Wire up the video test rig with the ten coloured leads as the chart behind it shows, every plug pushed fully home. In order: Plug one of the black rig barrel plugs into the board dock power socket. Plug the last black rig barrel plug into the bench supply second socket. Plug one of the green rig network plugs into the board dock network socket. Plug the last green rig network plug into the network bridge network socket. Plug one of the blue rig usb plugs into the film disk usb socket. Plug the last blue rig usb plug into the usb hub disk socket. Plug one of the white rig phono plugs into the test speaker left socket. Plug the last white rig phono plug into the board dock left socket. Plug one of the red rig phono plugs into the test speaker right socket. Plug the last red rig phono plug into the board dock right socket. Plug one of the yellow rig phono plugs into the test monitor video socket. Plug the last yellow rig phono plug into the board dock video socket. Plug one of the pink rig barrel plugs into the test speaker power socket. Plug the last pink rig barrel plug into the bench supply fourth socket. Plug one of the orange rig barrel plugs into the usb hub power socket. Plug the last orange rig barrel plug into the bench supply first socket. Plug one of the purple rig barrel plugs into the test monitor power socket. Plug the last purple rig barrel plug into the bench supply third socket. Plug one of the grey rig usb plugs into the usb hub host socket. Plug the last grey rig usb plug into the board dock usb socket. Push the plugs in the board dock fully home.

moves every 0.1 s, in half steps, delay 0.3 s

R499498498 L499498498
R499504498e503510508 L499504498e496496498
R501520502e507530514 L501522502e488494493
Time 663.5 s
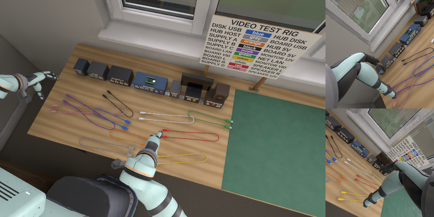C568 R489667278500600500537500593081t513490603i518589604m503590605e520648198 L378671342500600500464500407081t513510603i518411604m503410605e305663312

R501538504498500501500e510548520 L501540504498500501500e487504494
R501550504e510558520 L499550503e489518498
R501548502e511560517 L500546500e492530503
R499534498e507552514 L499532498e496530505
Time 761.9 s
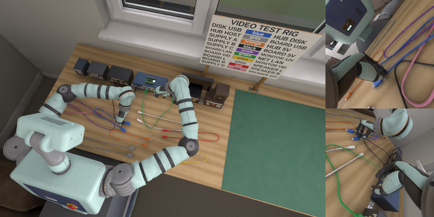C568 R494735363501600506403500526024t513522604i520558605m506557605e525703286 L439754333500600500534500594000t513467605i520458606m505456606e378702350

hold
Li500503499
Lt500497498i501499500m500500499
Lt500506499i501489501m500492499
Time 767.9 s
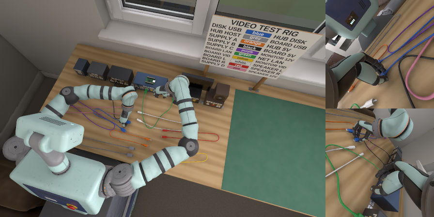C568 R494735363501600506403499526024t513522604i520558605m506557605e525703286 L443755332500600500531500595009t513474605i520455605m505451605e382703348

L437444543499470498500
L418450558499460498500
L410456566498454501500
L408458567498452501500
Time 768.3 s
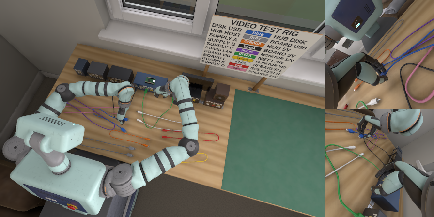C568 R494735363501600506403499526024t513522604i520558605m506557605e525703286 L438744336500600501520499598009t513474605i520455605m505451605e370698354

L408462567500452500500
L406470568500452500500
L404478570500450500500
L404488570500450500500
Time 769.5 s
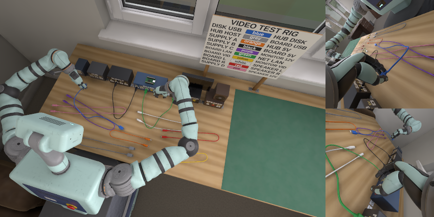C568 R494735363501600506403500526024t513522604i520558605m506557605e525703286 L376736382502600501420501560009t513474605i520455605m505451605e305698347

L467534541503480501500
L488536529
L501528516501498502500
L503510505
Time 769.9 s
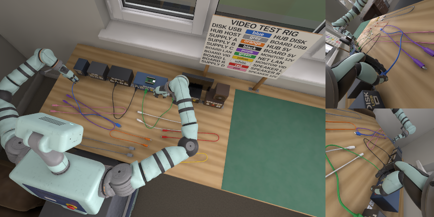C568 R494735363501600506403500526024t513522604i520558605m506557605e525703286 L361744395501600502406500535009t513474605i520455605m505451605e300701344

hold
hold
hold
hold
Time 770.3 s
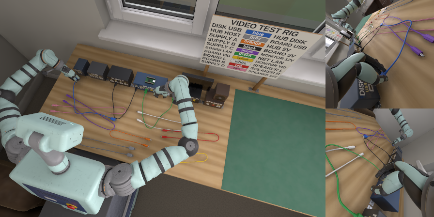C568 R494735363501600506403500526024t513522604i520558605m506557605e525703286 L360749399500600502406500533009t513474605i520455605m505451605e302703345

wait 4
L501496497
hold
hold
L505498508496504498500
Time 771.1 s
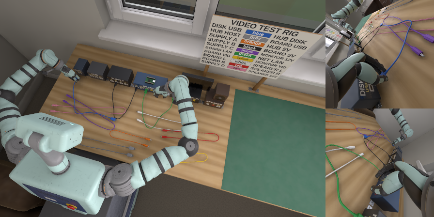C568 R494735363501600506403500526024t513522604i520558605m506557605e525703286 L361749399500600502406500533009t513474605i520455605m505451605e302703345

L510498520492508498500
L511498521493508500500
L509498518496504501500
L506496513498502501500
L503496508
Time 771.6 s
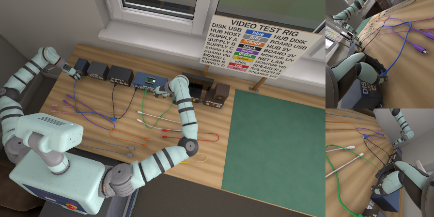C568 R494735363501600506403500526024t513522604i520558605m506557605e525703286 L362749402501600497407502537009t513474605i520455605m505451605e309703349

L502496506
L503498505
hold
hold
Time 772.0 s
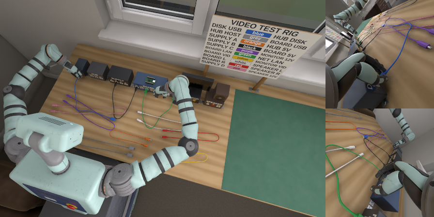C568 R494735363501600506403500526024t513522604i520558605m506557605e525703286 L363749405501600496407502538009t513474605i521454605m505451605e313703351

hold
hold
hold
hold
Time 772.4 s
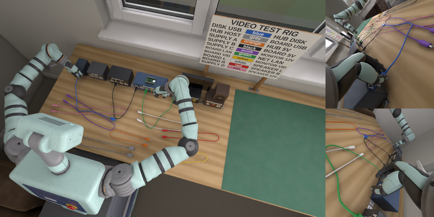C568 R494735363501600506403500526024t513522604i520558605m506557605e525703286 L363749405501600496407502538009t514474605i521454605m505451605e314703352

hold
L498496504
L495496508
L495498510
L496498512
L494498513
L491500515
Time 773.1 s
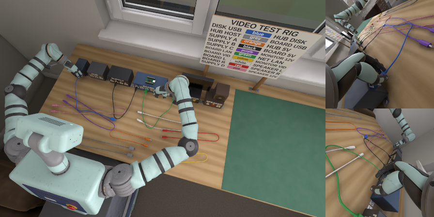C568 R494735363501600506403500526024t513522604i520558605m506557605e525703286 L363749406501600496408502538009t515473605i521453605m505450606e315703352

L490500518
hold
L498500511
L501500509
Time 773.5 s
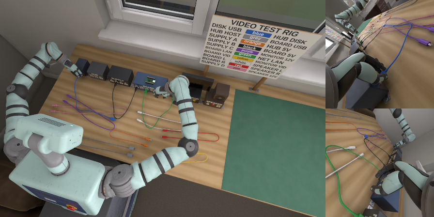C568 R494735363501600506403499526024t513522604i520558605m506557605e525703286 L362749408501600496408503538009t515470604i522451606m506446607e318703353

L504498499
L505498492
L502498492
L501496494
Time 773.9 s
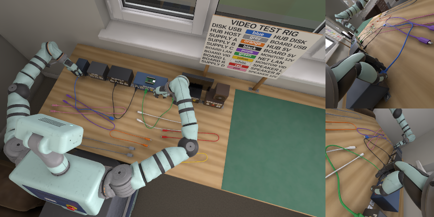C568 R494735363501600506403500526024t513522604i520558605m506557605e525703286 L363749408501600496408503538009t516469604i523450606m506446607e318703353

Li497510496m499512495
hold
Lt501484494i498507497m500509496
Lt500495499i499503500m500503499
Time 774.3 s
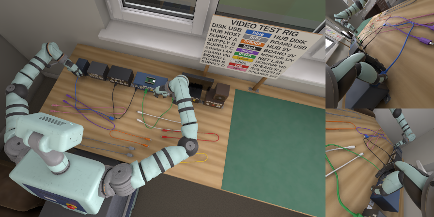C568 R494735363501600506403500526024t513522604i520558605m506557605e525703286 L363749407501600496407502538009t514472604i521452606m505449606e316703353

Lt500501500i500499500m500499500
Lt500501500i500499500m500499500
Lt500501500i500498500m500498500
Lt500502500i500497500m500498500
Lt500505499i500492499m500495499
Lt499508499i500489499m500494499
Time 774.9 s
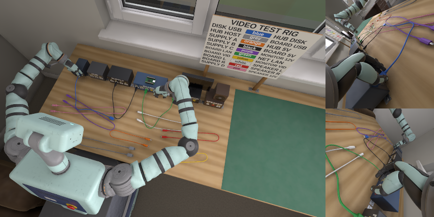C568 R494735363501600506403500526024t513522604i520558605m506557605e525703286 L363749407501600497407502538013t514474605i521451606m505447607e316703353

Lt499505500i500489499m500496499
Lt499502500i499496500
L499494496i499500500
L498478494
L498460487502498499500i499502500
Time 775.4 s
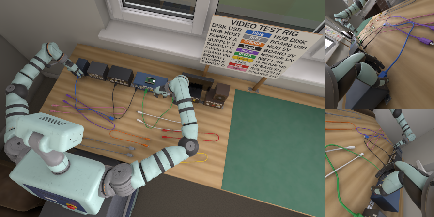C568 R494735363501600506403500526024t513522604i520558605m506557605e525703286 L363749407501600497407502538028t514481604i521440605m505441605e316703353

L500452471506492498500
L501450458509486499500
L503456457511484498500
L505468463509486499500
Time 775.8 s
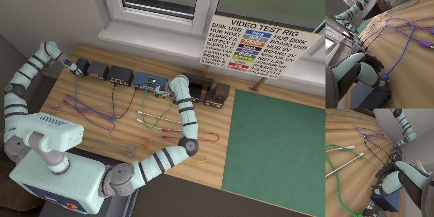C568 R494735363501600506403500526024t513522604i520558605m506557605e525703286 L363743406501600498407502536026t513480604i520441605m505441605e310700350

L502482477504492499500
hold
hold
hold
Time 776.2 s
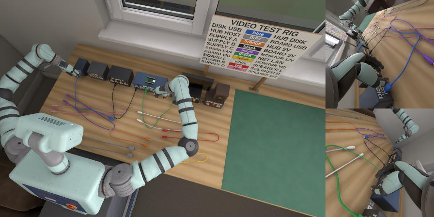C568 R494735363501600506403500526024t513522604i520558605m506557605e525703286 L364735398501600506404499526026t513480604i520442605m505441605e301697344

hold
hold
hold
hold
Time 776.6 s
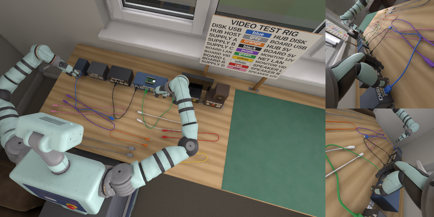C568 R494735363501600506403500526024t513522604i520558605m506557605e525703286 L364735398501600506403500526026t513480604i520442605m505441605e300698344

hold
L499498498
hold
L499498498
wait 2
L514498481500514500500
L529500464500528500500
L543502448498540501500
L557504434498552501500
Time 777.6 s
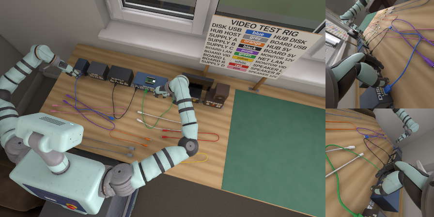C568 R494735363501600506403500526024t513522604i520558605m506557605e525703286 L364736398501600505404500528026t513480604i520442605m505441605e301698345

L568504422498562501500
L573504414498570501500
L575506410498572501500
L577506409498572504500
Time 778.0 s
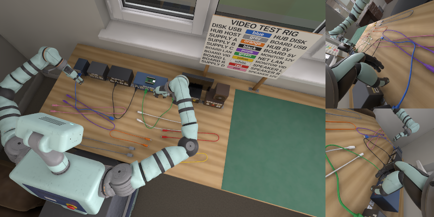C568 R494735363501600506403500526024t513522604i520558605m506557605e525703286 L376737385502600504419500559026t513480604i520442605m505441605e308698349

L576504412498572504500
L576504412498570501500
L575506410498570501500
L572506412499570503500
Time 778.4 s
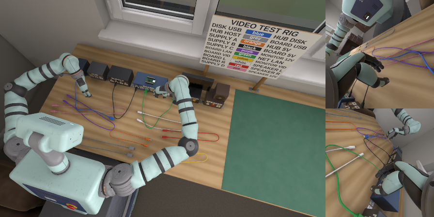C568 R494735363501600506403500526024t513522604i520558605m506557605e525703286 L393739366502600502463499593026t513480604i520442605m505441605e324698356

L566504421499564503500
L558504431500554500500
L543502445500540500500
L528500463500528500500
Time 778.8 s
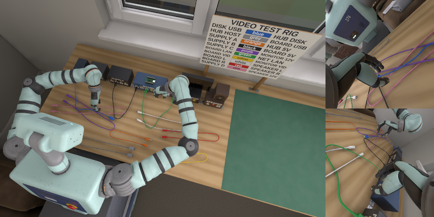C568 R494735363501600506403500526024t513522604i520558605m506557605e525703286 L410741347500600500516500599026t513480604i520442605m505441605e348696358

L513498480499516498500
hold
hold
hold
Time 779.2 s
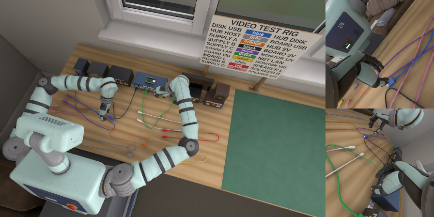C568 R494735363501600506403500526024t513522604i520558605m506557605e525703286 L419742337499600500543500590026t513480604i520442605m505441605e360694356

hold
hold
hold
hold
hold
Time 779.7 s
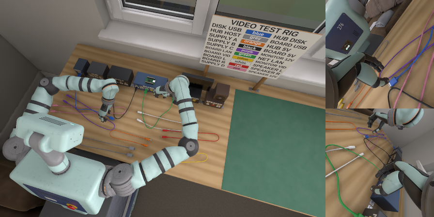C568 R494735363501600506403500526024t513522604i520558605m506557605e525703286 L419742337500600500544500590026t513480604i520442605m505441605e360694356

L496498498
hold
L497496499
L497496499
hold
L497500499t499498500i500502500m500503500
L492512505t499496500i500504500m500505500
L487524513m500505500
L486530519t500496500i500504500m500505500
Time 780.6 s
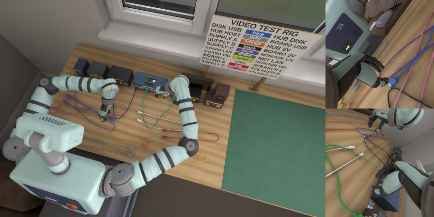C568 R494735363501600506403500526024t513522604i520558605m506557605e525703286 L419742337500600500544500590025t513480604i520442605m505442605e360694357

L486532519t500496500i500504500
L489530512t500499500i501500500m500501500
L493524504t501493498i500503499m500504498
L497520499t500499500i500500501m500501500
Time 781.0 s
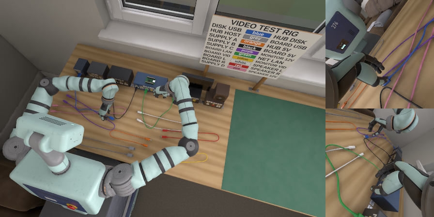C568 R494735363501600506403500526024t513522604i520558605m506557605e525703286 L417749341500600500544500590015t513475604i520447605m505448605e358697357

L497518499t501493498i499504499m500504498
Lt501488496i499506498m500506498
L498500497t500501501i501500500m500498501
L498498497t499505502i501498501
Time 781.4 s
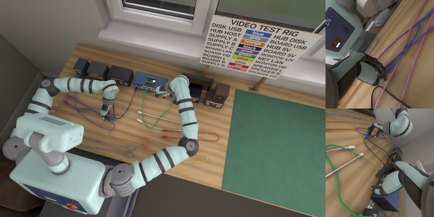C568 R494735363501600506403500526024t513522604i520558605m506557605e525703286 L416754342500600500544500590010t513472604i520448605m505450605e358700357

hold
hold
Lt500504500i500497500m500497500
Lt500507500i500493500m500494500
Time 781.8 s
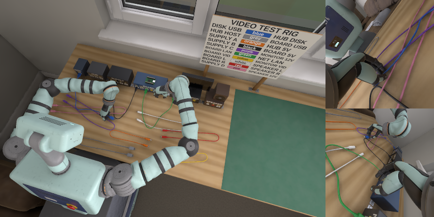C568 R494735363501600506403500526024t513522604i520558605m506557605e525703286 L416755342500600500544500590010t513471604i520449605m505449605e358700357

hold
hold
hold
hold
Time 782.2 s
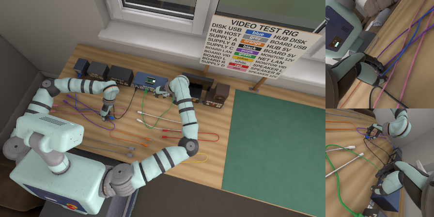C568 R494735363501600506403500526024t513522604i520558605m506557605e525703286 L416755342500600500544500590018t513476604i520445605m505445605e358700357

hold
L501496494
L503496491
L508496490
L511498491
L511500491
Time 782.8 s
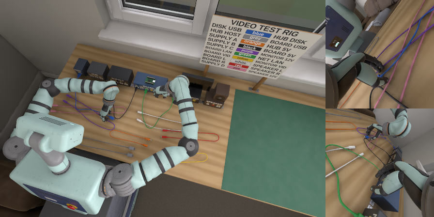C568 R494735363501600506403500526024t513522604i520558605m506557605e525703286 L416755341500600500544500590024t513479604i520442605m505442606e358700357

L509502492
hold
L501500497i499500500
hold
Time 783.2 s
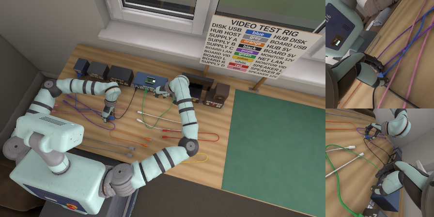C568 R494735363501600506403500526024t513522604i520558605m506557605e525703286 L419755340500600500544500590024t513479604i520442605m505443605e361701356

hold
Lm500499500
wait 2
Lt500495500i500504500m500504500
hold
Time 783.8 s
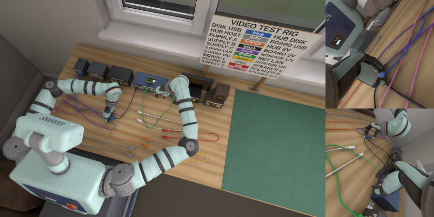C568 R494735363501600506403500526024t513522604i520558605m506557605e525703286 L420755339500600500544500590024t513479604i520442605m505443605e361701356

Li500504500m500505500
Lt500496500i500504500m500505500
Lt500496500i500504500m500505500
Lt500498500i500505500m500506500
Lt500501500i500499500
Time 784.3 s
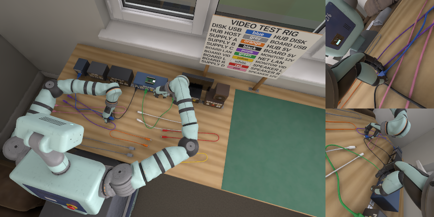C568 R494735363501600506403500526024t513522604i520558605m506557605e525703286 L420755339500600500544500590016t513474604i520447605m506445605e361701356

Lt500496499i500502499m499503498
Lt501487496i499506498m499507497
Lt502480493i499510497m499510495
Lt502479492i498510497m499511496
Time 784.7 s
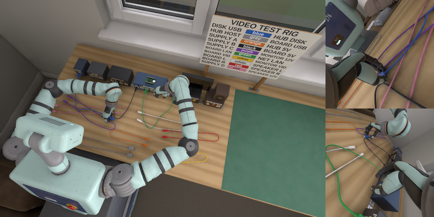C568 R494735363501600506403500526024t513522604i520558605m506557605e525703286 L420755339500600499544501590015t512475605i520448605m506447606e361701356

hold
hold
L498480501m500511495
L495458503503496501500i499509497
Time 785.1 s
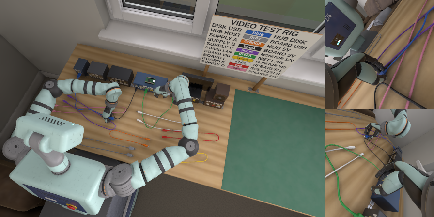C568 R494735363501600506403500526024t513522604i520558605m506557605e525703286 L420755339500600500544500590009t513471604i520451605m505447606e361701356

L480444520500478500500t501484494i499507497m500509496
L464440540499460498500t501487496i499506498m500508497e438492512
L451448556499444498500t501485495m499509496
L444458568500434500500t502483494i499507498m499510496
